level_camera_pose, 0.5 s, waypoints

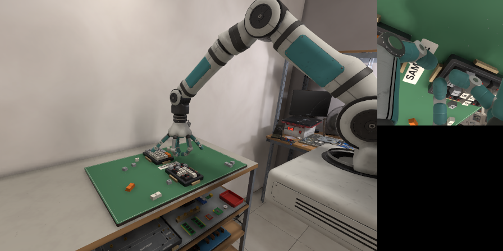R -24 359 784, 2 100 -7, 23 -7 -97, 22, tips 0 -19 133, 112 -36 129, 11 16 133, -11 15 133, -112 -37 129. Base. Camera 415, 1 27 96, 100 -4 0
R494590446502600493523493403022t500500500i500500500m500500500r500500500l500500500 B500500500

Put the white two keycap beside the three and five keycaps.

R477592485500600500465500406022r501499500
